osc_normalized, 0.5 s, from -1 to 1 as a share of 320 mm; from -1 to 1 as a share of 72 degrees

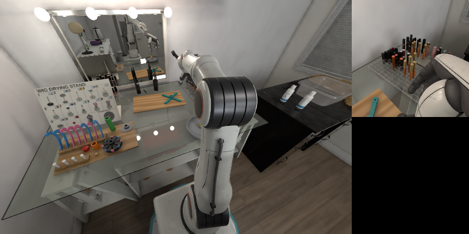R 753 -205 219, 47 18 -86, 36 -93 0, 30, tips 22 31 177, 22 102 178, 9 62 105, -14 57 93, -30 55 85. Base. Camera 19 128 632, 68 -25 -69, -34 -94 0

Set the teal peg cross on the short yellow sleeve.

[0.199, 0.147, -0.295, 0.000, -0.006, -0.293, 0.55, 0.000, 0.000, 0.000, 0.000, 0.000, 0.000, 0.000, 0.000, 0.000, 0.000, 0.000, 0.000, 0.000, 0.000, 0.000, 0.000, 0.000, 0.000]
